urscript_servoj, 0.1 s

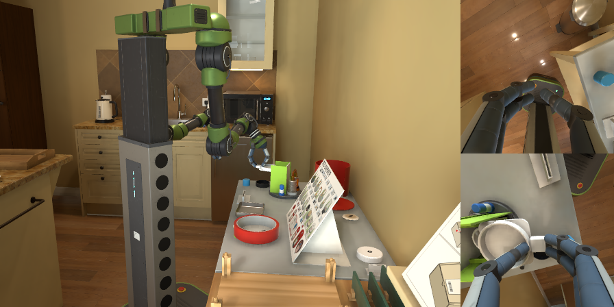R joints -25 4 102 -44 -101 -101, 481 -122 144, 2 -4 -100, -43 90 -5, 23, tips 0 -21 145, 12 19 146, -12 20 147. L joints 5 -1 106 40 -99 103, 464 181 132, 0 0 -100, 16 -99 0, 8, tips 0 13 146, 12 -12 146, -12 -12 147. Torso joints 758. Base. Camera -973 -1413 656, 68 70 -23, 72 -69 1
servoj([-0.4423, 0.0683, 1.7760, -0.7658, -1.7708, -1.7587]) # right
rq_move(208) # right
set_thumb([0.000, -0.021, 0.145]) # right
set_index([0.012, 0.019, 0.146]) # right
set_middle([-0.012, 0.020, 0.147]) # right
servoj([0.0796, -0.0150, 1.8485, 0.7038, -1.7199, 1.8049]) # left
rq_move(239) # left
set_thumb([0.000, 0.013, 0.146]) # left
set_index([0.012, -0.012, 0.146]) # left
set_middle([-0.012, -0.012, 0.147]) # left
set_torso([0.758])
set_base([0.000, 0.000, 0.0000])

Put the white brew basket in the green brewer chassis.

servoj([-0.3734, 0.0714, 1.7700, -0.7589, -1.7217, -1.8055]) # right
rq_move(238) # right
set_thumb([0.000, -0.008, 0.141]) # right
set_index([0.012, 0.009, 0.143]) # right
set_middle([-0.012, 0.008, 0.143]) # right
set_middle([-0.012, -0.011, 0.147]) # left
set_base([0.000, 0.000, 0.0005])
